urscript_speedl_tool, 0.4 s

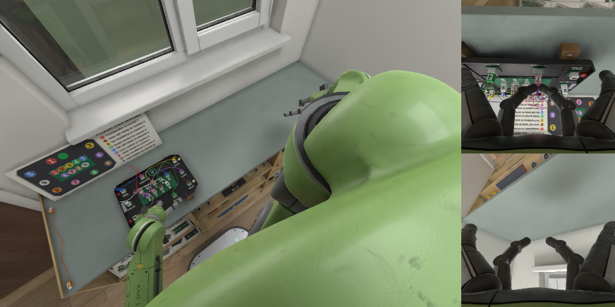R 322 578 539, -7 87 49, -99 0 -14, 126, tips 18 -98 131, 18 104 128, -18 21 146, -18 -22 147. L -295 730 160, -32 83 45, -81 0 -58, 126, tips 18 98 131, 18 -104 128, -18 -8 146, -18 8 146. Base. Camera 787, 0 87 49, 100 0 0

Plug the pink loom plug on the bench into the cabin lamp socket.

speedl(in_tool([0.001, -0.001, -0.001, 0.00, 0.00, 0.00]), a=5) # right
rq_move(0) # right
set_thumb([0.000, 0.000, 0.000]) # right
set_index([0.000, 0.000, 0.000]) # right
set_middle([0.000, 0.000, 0.000]) # right
set_ring([0.000, 0.000, 0.000]) # right
speedl(in_tool([0.013, 0.001, 0.014, 0.00, 0.00, 0.00]), a=5) # left
rq_move(0) # left
set_thumb([0.000, 0.000, 0.000]) # left
set_index([0.000, 0.000, 0.000]) # left
set_middle([0.000, 0.016, -0.003]) # left
set_ring([0.000, -0.017, -0.003]) # left
set_base([0.000, 0.000, 0.000])
